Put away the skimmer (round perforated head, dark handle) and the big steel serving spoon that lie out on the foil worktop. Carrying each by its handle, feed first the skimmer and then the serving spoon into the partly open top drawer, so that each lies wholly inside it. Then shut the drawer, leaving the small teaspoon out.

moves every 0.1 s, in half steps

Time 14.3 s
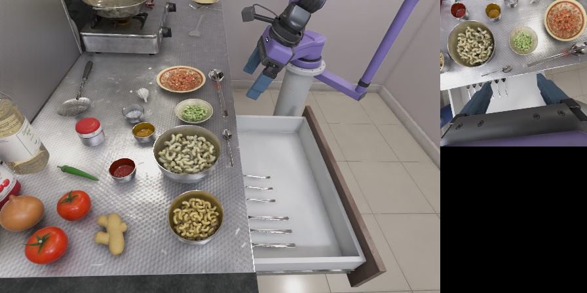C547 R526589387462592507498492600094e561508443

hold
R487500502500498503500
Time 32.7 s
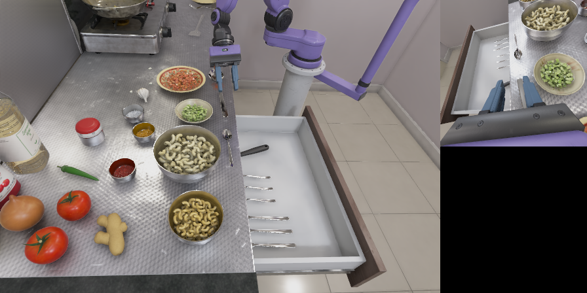C547 R515614416516569429401509486039e532513470

R476516591e475504537
R479522578503498503500e468510530
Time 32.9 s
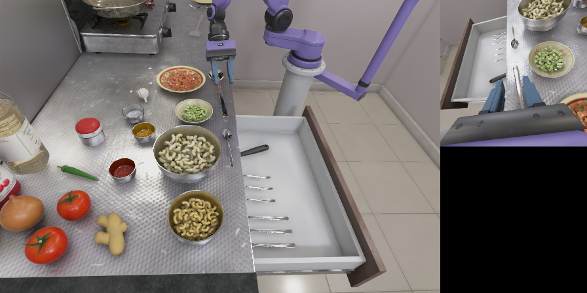C547 R512615427516570430401508485039e529514474

R485530559e463514523
R491534540e460520515
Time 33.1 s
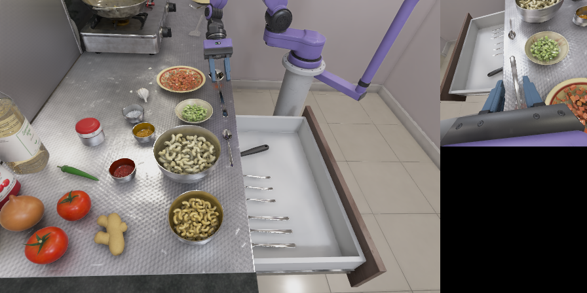C547 R510618434516570431401508485039e525515477

R494532522500498500500
R498524509
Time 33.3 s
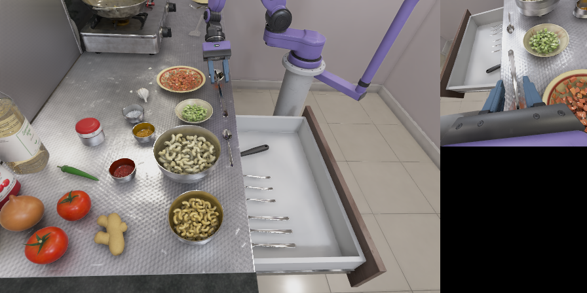C547 R509622436517570431402508484039e521518478

R499512504
hold
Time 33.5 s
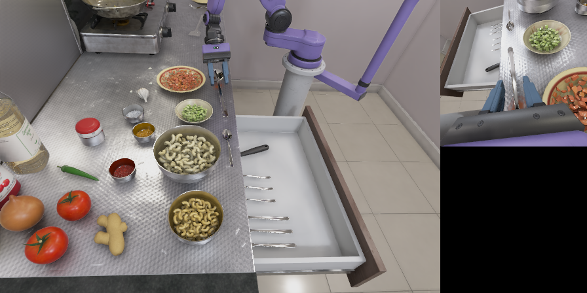C547 R509623437517570431402508484039e519519478

hold
hold
R504510498
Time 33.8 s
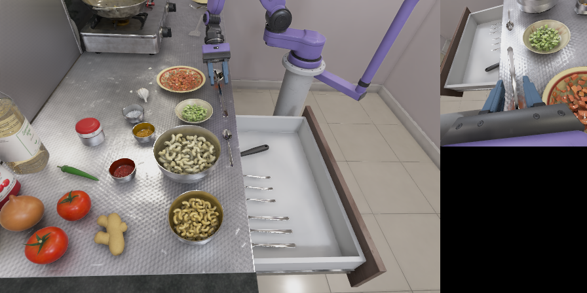C547 R509623437517570431402508484039e519519479

R507520498
R505520497
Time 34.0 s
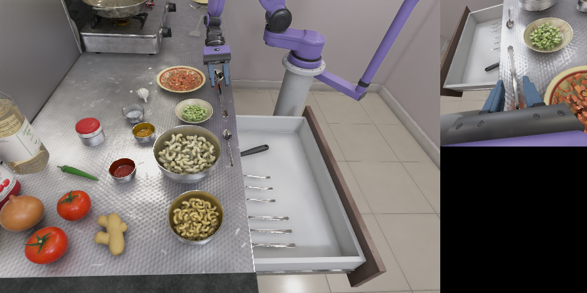C547 R510625437517570431402508484039e517520478

R501518499
R500518500
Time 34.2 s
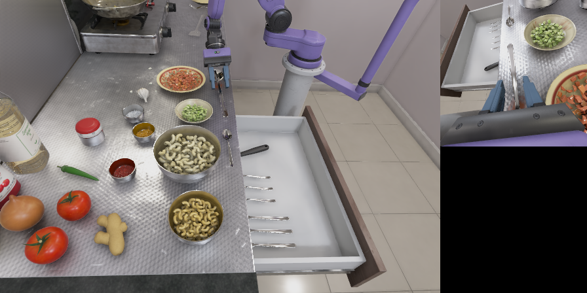C547 R510627437517570431402508484039e515521478

R500516500
hold
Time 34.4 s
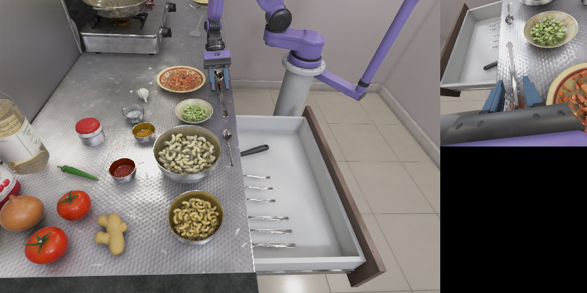C547 R510629437517570431402508484039e513523477

R500502500
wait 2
R500500500500500500461
hold
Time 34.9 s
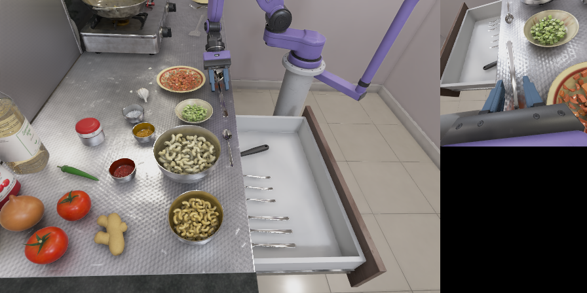C547 R510630437517570431402508484039e513523477

hold
hold
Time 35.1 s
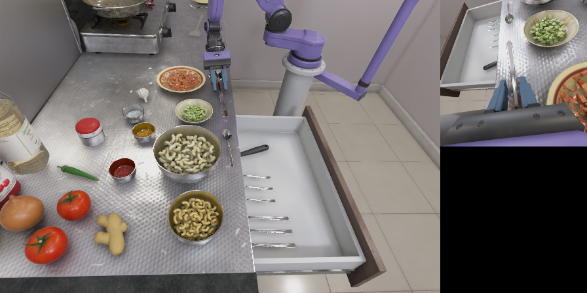C547 R510630437517570431402508484012e513523477

hold
hold
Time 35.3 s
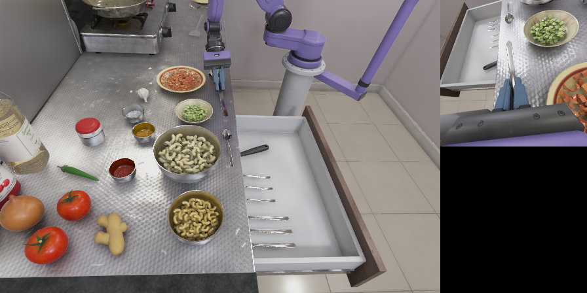C547 R510630437517570431402508484010e513523477

R500494500
R501480499
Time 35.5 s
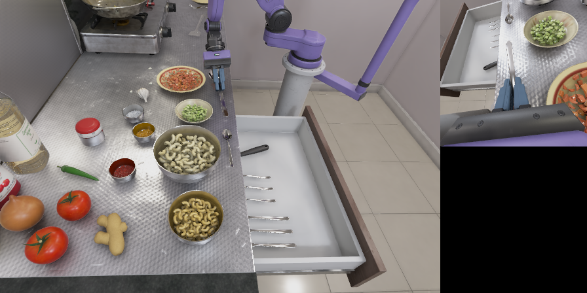C547 R510629437517570431402508484010e513523477

R501464496
R501452490503498500500
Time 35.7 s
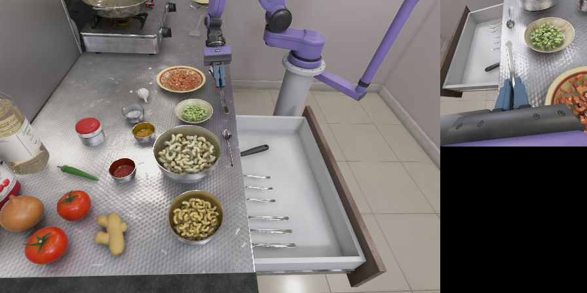C547 R510624436517570431402508484010e517520478

R500450484
R500456479501496499500
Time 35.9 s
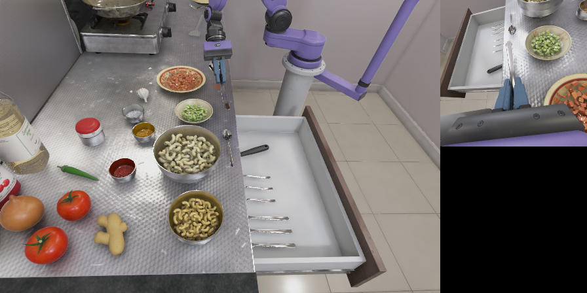C547 R510619434517571432402508483010e524516477

R499466477
R497478479500498500500
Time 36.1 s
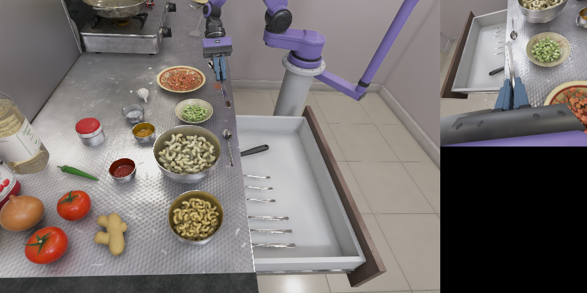C547 R510615432519571432402508482010e527514476

R499488486500498500500
hold
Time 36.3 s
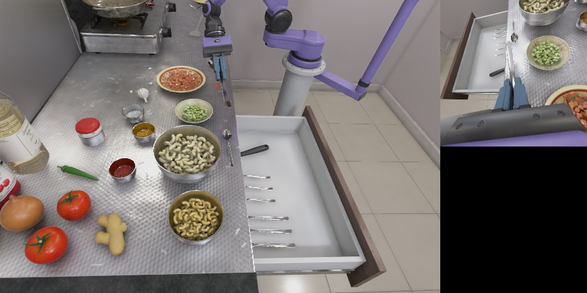C547 R510614430519571433402508481010e529513475

hold
R500500500
hold
R499496492501498499500
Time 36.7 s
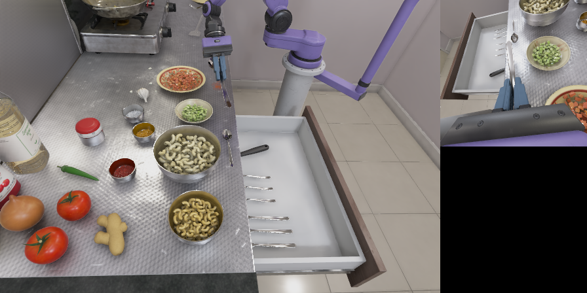C547 R510614430519571432402508481010e529513475

R500486476501496499500
R500480455501494499500
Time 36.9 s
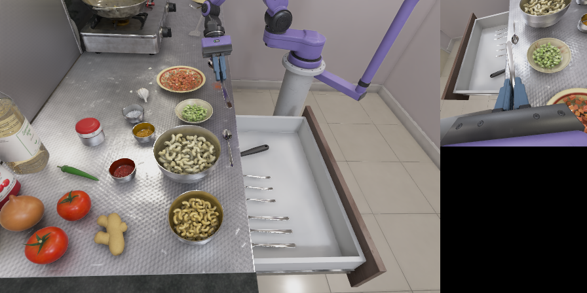C547 R510613428521571433403509480010e530513473

R503478433501492499500
R511480416503490500500
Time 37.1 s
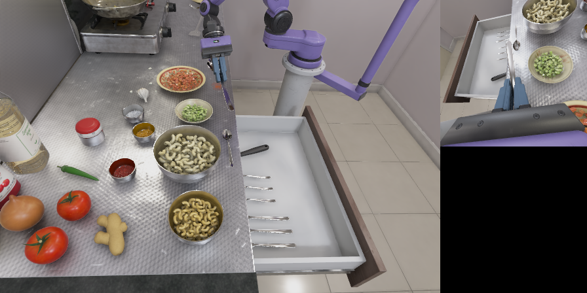C547 R510611421523572434403510477010e531513469

R521486407506490500500
R530494403506492500500
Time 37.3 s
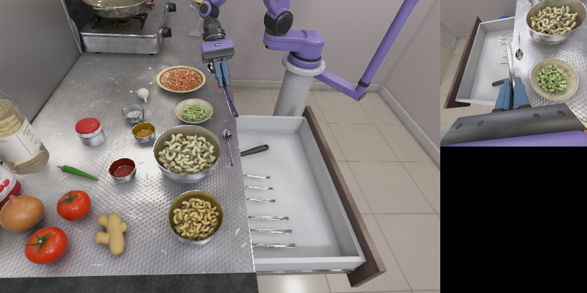C547 R513609410526573437404511473010e533512463

R537502404504494501500
R544508408504494504500
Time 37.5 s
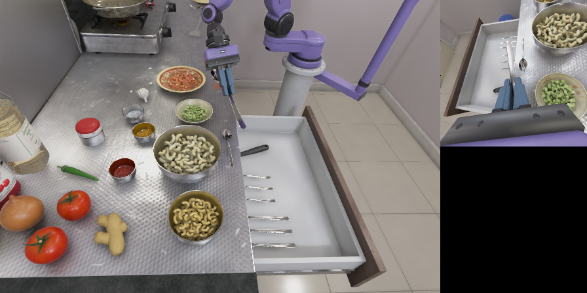C547 R517610399527574439405511471010e534512456

R549514412504496504500
R552520415504498504500
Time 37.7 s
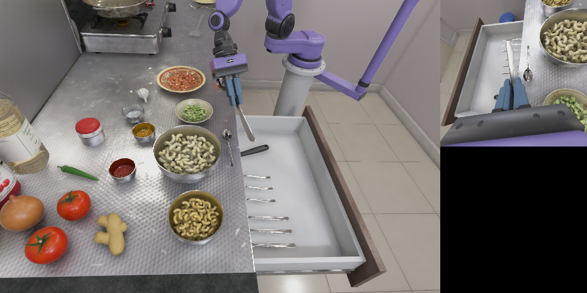C547 R522611390527576441405510469010e536513449

R556524419504498504500
R561530423504498504500
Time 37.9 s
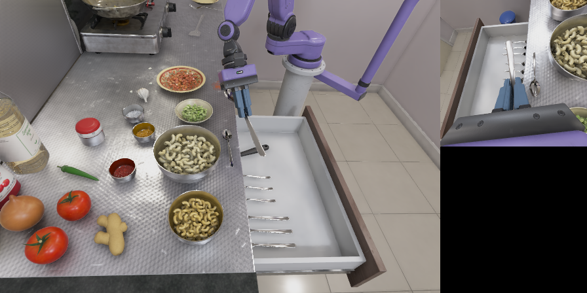C547 R529614380526577443405509469010e538514442

R561534426503500505500
R562538430
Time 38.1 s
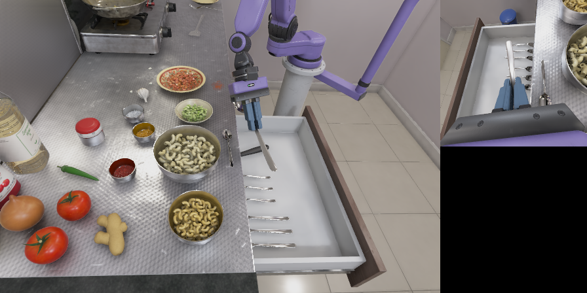C547 R535618372525579444405508469010e541515434

R566542435500500503500
R566550441
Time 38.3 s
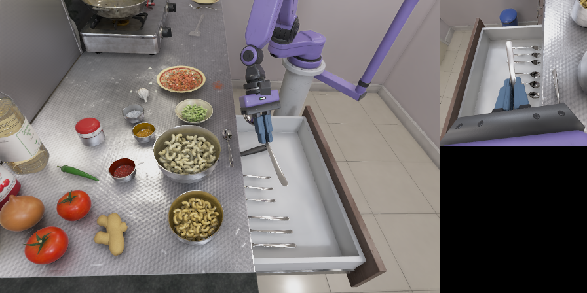C547 R543623365524579444405507469010e543518426

R565556445499502501500
R564562449497502500500
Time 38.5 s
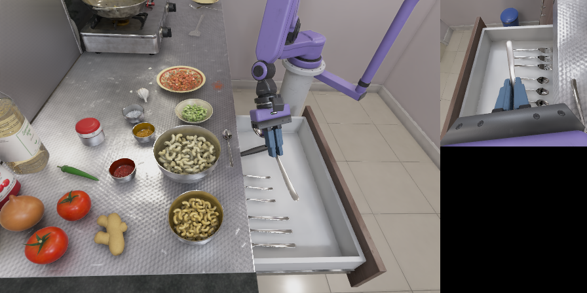C547 R550629358524579443405506469010e546522417

R564568458494502498500
R562572467493502496500
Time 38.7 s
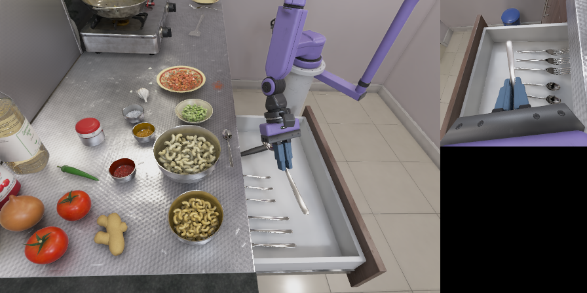C547 R558637354524578442405507469010e549528408

R558574474493502496500
R551570479491502498500
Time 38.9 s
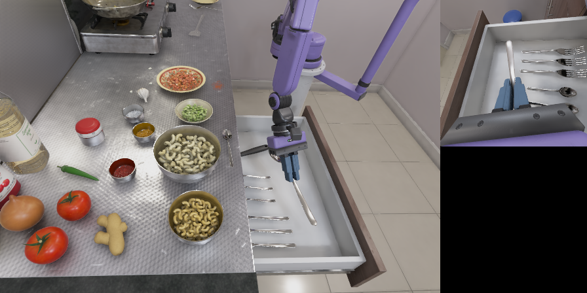C547 R564645351525575439405507470010e552536399

R540564485491502498500e526570459
R529556488493502496500e519564488
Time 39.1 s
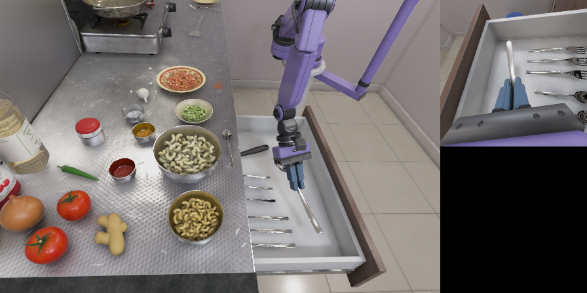C547 R569653349525573437405507470010e556544394

R519548493494502498500e514556505
R515540498e510546509
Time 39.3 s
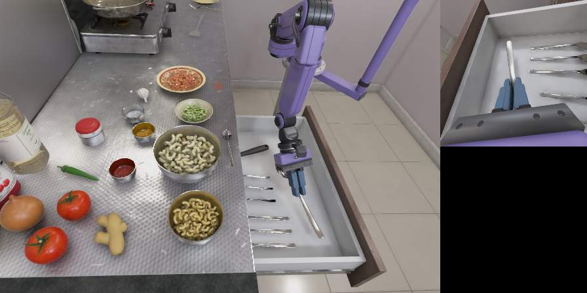C547 R572658348526571435405507471010e557551395

R508534499499500499500e507538507
R504528498e502532504
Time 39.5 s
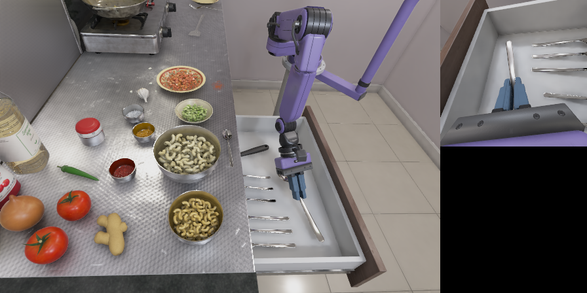C547 R573662348526571434405507471010e558555395

R503524500e503526503
R501518501e501518501
